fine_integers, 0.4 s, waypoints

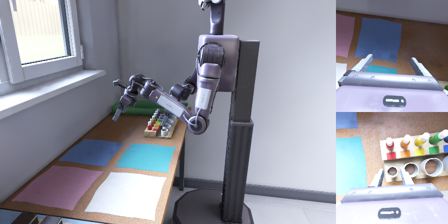R 318 13 91, 39 -3 -92, -7 -100 0, 47. L 528 172 185, 50 -1 -87, 0 -100 1, 110. Base. Camera 109 1301 606, 14 -94 -33, -99 -15 1
31769,1306,9069,30621,-1008,6229,4726,52830,17158,18533,30286,-37,8054,11000,0,0,0

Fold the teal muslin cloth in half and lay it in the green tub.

31777,1133,9037,30588,-996,6227,4726,52839,16973,18561,30293,-40,8063,11000,-216,3524,-20
